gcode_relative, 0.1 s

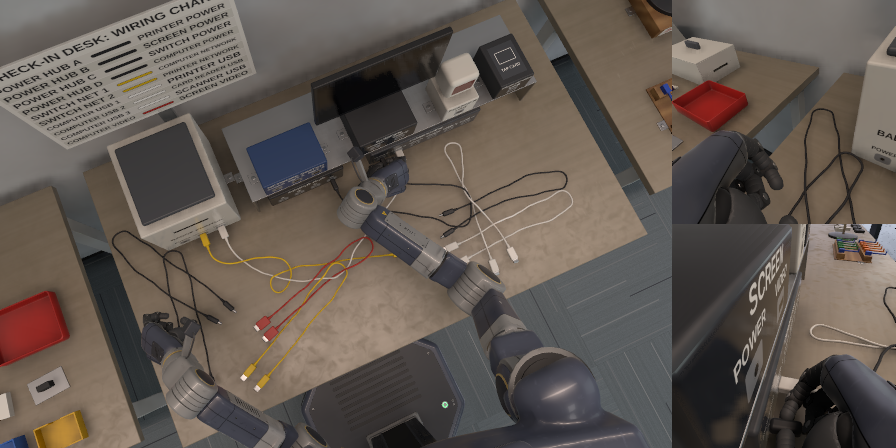R 606 -237 776, 53 -7 -84, -14 -99 -1, 0, tips 15 37 106, 18 58 110, 7 45 63, -10 43 56, -22 41 51. L 458 331 873, 37 -29 -88, -61 -79 0, 13, tips 17 -27 107, 17 -67 108, 7 -43 74, -10 -40 66, -22 -39 59. Base. Camera 302 35 1996, 17 -8 -98, -42 -91 0

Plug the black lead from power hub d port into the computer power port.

T1 G91 G1 X-0.4 Y0.0 Z0.3
T1 M100 (thumb) -0.9 -10.2 5.1
T1 M100 (index) -1.9 10.8 5.0
T1 M100 (middle) 0.0 0.7 1.0
T1 M100 (ring) 0.0 -1.4 5.4
T1 M100 (little) -0.1 -1.3 4.2
T2 G91 G1 X-0.4 Y0.1 Z0.2 A0.0 B0.0 C0.0 S13.5
